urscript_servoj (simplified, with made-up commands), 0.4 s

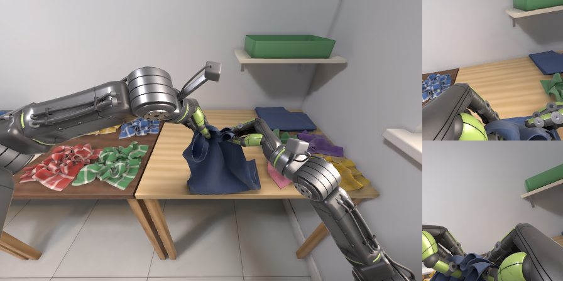R joints 28 30 -22 134 27 -52 80, 477 -52 1052, 38 87 -33, 88 -23 41, 1, tips 15 35 126, 23 51 126, 1 50 126, -13 47 122, -27 49 110. L joints 98 32 -75 115 61 -84 104, 489 12 1056, 15 -45 -88, -98 -21 -6, 2, tips 13 -30 123, 21 -47 124, 7 -48 126, -12 -47 122, -28 -89 109. Torso joints 336. Base. Head 0 38. Camera 109 0 1317, 79 0 -62, 0 -100 0
right: servoj([0.4886, 0.5226, -0.3893, 2.3407, 0.4643, -0.9025, 1.3877])
right: rq_move(254)
right: set_thumb([0.015, 0.035, 0.126])
right: set_index([0.023, 0.051, 0.126])
right: set_middle([0.001, 0.050, 0.126])
right: set_ring([-0.013, 0.047, 0.122])
right: set_little([-0.027, 0.049, 0.110])
left: servoj([1.7087, 0.5593, -1.3004, 2.0154, 1.0643, -1.4707, 1.8077])
left: rq_move(249)
left: set_thumb([0.013, -0.030, 0.123])
left: set_index([0.021, -0.047, 0.124])
left: set_middle([0.007, -0.048, 0.126])
left: set_ring([-0.012, -0.047, 0.122])
left: set_little([-0.028, -0.089, 0.109])
set_torso([0.336])
set_base([0.000, 0.000, 0.0000])
set_head([-0.0013, 0.6622])

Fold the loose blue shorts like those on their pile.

right: servoj([0.5400, 0.6183, -0.3614, 2.3762, 0.6763, -1.0429, 1.4312])
right: rq_move(255)
right: set_thumb([0.019, 0.070, 0.110])
right: set_index([0.019, 0.032, 0.117])
right: set_middle([0.004, 0.040, 0.120])
left: servoj([1.6660, 0.6018, -1.2733, 2.0626, 1.1518, -1.4002, 1.7339])
left: rq_move(255)
left: set_thumb([0.018, -0.056, 0.114])
left: set_index([0.019, -0.031, 0.116])
left: set_middle([0.005, -0.038, 0.120])
left: set_little([-0.027, -0.089, 0.110])
